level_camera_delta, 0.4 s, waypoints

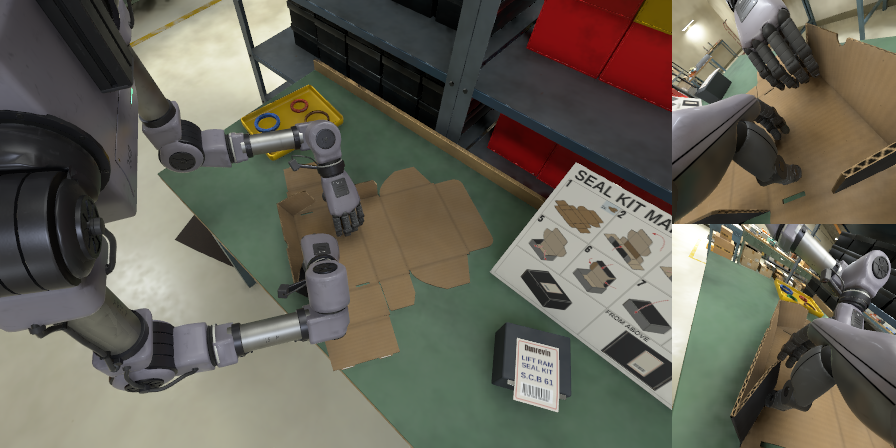R -107 800 389, -12 98 15, -13 -17 98, 47, tips 14 10 125, 23 73 126, 5 71 125, -13 72 122, -33 72 109. L -48 824 514, 0 100 0, -34 0 94, 49, tips 15 -15 125, 23 -79 125, 5 -79 125, -14 -80 122, -35 -80 109. Base. Camera 841, -5 85 52, 100 6 0

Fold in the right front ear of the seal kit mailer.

R499500500500500500498t501503500i500499499m500500500r500500500l500500500 L496512502501500501503t500502500i500500500m500499502r500500500l499500500 B500500500
